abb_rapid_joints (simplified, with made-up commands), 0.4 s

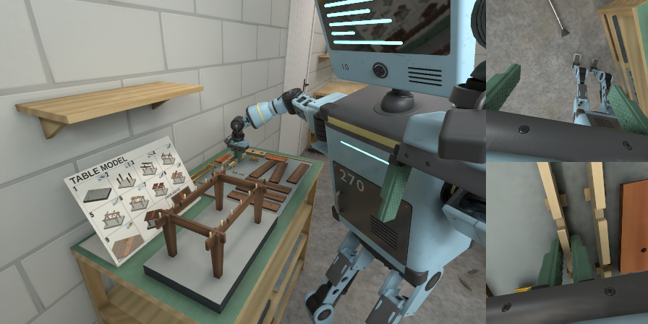R joints 93 108 -105 77 -78 62 -74, 173 -760 28, 0 -1 -100, 63 -78 1, 12. L joints 150 55 -94 98 120 -115 49, 400 318 440, 0 0 -100, 0 -100 0, 110. Torso joints 471. Base. Camera 662 416 621, -37 -83 -43, -92 40 1
T_ROB_R: MoveAbsJ [93.2,108.2,-105.5,77.0,-78.0,62.2,-73.7], v10, fine, tool0;
T_ROB_R: g_MoveTo 11.9;
T_ROB_L: MoveAbsJ [149.6,54.7,-94.2,97.8,119.8,-115.3,49.3], v10, fine, tool0;
T_ROB_L: g_MoveTo 110.0;
Set_torso [470.7];
Set_base [0.0,0.0,0.0];

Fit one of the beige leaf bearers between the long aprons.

T_ROB_R: MoveAbsJ [92.8,109.1,-103.5,77.8,-78.6,63.8,-73.3], v20, fine, tool0;
T_ROB_R: g_MoveTo 0.0;
T_ROB_L: MoveAbsJ [149.6,54.8,-94.2,97.8,119.8,-115.4,49.2], v10, fine, tool0;
